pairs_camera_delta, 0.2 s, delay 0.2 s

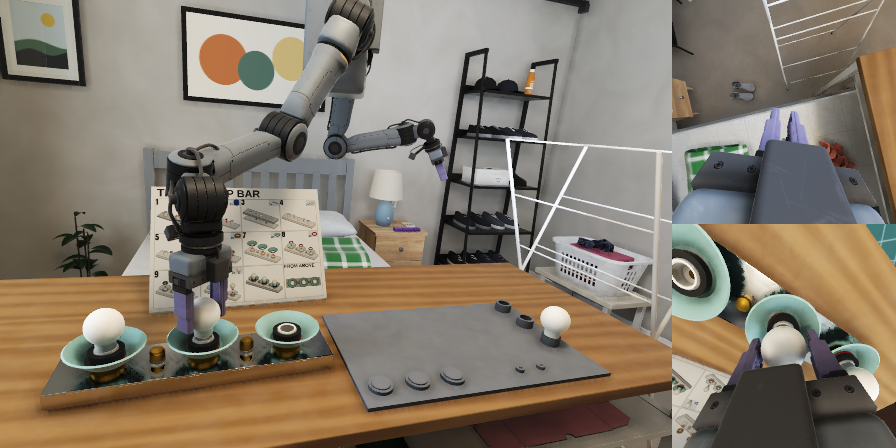R -232 160 659, -8 97 25, -46 19 -87, 64. L 439 -195 1553, 42 85 32, -13 40 -91, 14. Base. Camera 446, 8 -96 -26

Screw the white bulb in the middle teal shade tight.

R: position x=+0 y=-1 z=+0 rotation rx=+2.4 ry=-25.0 rz=-6.6 | L: position x=+0 y=+0 z=+0 | base forward=+0 left=+0 turn_left=+0.0
